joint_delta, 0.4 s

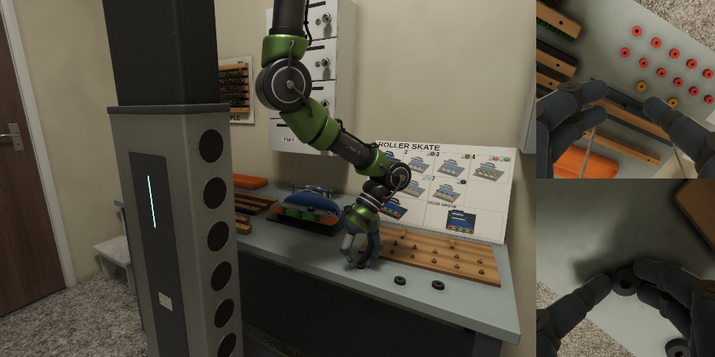R joints 42 -15 73 -4 -98 -5, 181 -323 17, 0 0 -100, 81 -59 0, 18, tips 0 -19 146, 12 15 147, -12 16 147. L joints 52 -16 121 -35 -84 -121, 219 500 278, 0 0 -100, -40 92 0, 28, tips 0 23 146, 12 -22 146, -12 -22 146. Torso joints 823. Base. Camera -499 -523 426, 79 56 -26, 58 -82 -3

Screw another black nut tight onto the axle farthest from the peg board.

R500485538500478498483t500509497i500495498m500494498 L500500500500500500501t500500500i500500500m500500500 B500500500
